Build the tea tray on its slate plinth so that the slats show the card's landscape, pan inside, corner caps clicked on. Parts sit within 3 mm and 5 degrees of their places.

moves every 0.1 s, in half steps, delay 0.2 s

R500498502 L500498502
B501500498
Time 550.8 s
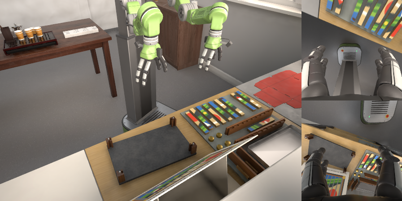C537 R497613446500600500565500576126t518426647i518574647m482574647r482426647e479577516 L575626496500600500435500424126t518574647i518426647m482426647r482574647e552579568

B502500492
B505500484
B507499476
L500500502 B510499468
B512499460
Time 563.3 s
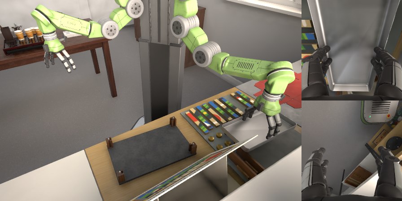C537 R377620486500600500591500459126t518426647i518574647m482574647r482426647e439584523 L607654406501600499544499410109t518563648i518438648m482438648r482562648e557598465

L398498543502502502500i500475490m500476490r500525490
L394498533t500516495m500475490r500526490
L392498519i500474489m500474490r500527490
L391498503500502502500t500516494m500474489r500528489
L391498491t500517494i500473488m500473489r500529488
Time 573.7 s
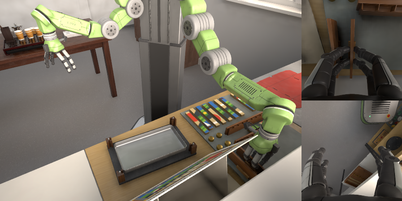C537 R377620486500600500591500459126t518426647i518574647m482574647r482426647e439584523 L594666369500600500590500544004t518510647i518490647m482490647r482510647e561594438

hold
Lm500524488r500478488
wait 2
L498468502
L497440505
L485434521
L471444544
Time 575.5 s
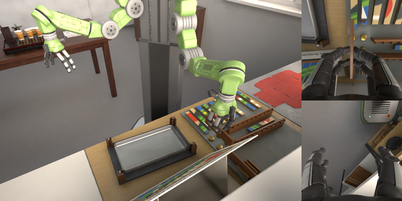C537 R377620486500600500591500459126t518426647i518574647m482574647r482426647e439584523 L562649400501600499591500542002t518509646i518491646m482491646r482509646e542606472

L397494528
L409496524
L434506518
L459516511500502502500
L481514507
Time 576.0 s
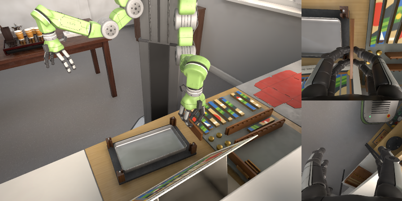C537 R377620486500600500591500459126t518426647i518574647m482574647r482426647e439584523 L535647407501600500592499540002t518509646i518491646m482491646r482509646e538607481

hold
L500500502
hold
L500500502
L500506502
L502512502500500502500
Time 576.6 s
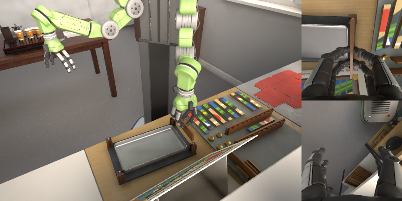C537 R377620486500600500591500459126t518426647i518574647m482574647r482426647e439584523 L529650409500600500592500539002t518509646i518491646m482491646r482509646e537608482

L502516502
L500514502
L500512502
L500510502
hold
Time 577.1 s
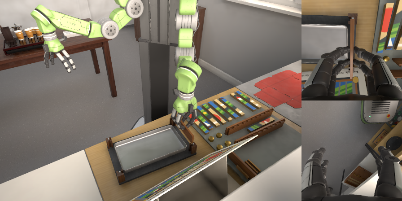C537 R377620486500600500591500459126t518426647i518574647m482574647r482426647e439584523 L529653409499600500592500539002t518509646i518491646m482491646r482509646e537609483

hold
hold
L500518502
L500536502
L502538502
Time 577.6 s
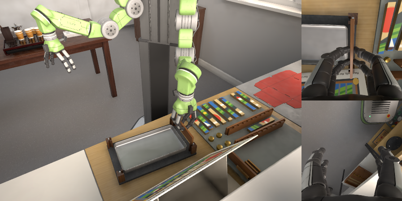C537 R377620486500600500591500459126t518426647i518574647m482574647r482426647e439584523 L529655409499600500592500539002t518509646i518491646m482491646r482509646e537610483

L502532502
L500522502
L500514502t500488495i500519491m500518491r500483491
L500508502t500496498i500507497m500507497r500494497
Lt500501500i500499500m500499500r500501500
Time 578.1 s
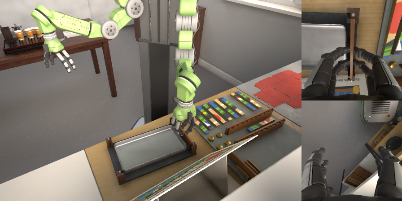C537 R377620486500600500591500459126t518426647i518574647m482574647r482426647e439584523 L529663409499600500592500539002t518509646i518491646m482491646r482509646e538612484

Lr500501500
Lt500501500i500498500m500498500r500501500
Lt500502500i500498500m500498500r500502500
Lt500504500i500496500m500496500r500504500
hold
Lm500497500
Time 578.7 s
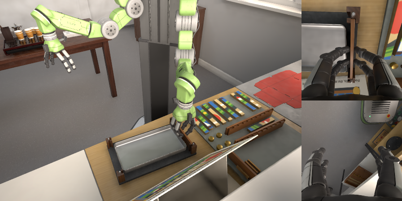C537 R377620486500600500591500459126t518426647i518574647m482574647r482426647e439584523 L529664409499600500592501539009t518512647i518488647m482488647r482512646e538612485

hold
Li500499500
Lt500501500
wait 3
L504470501
L512444500
L541448493
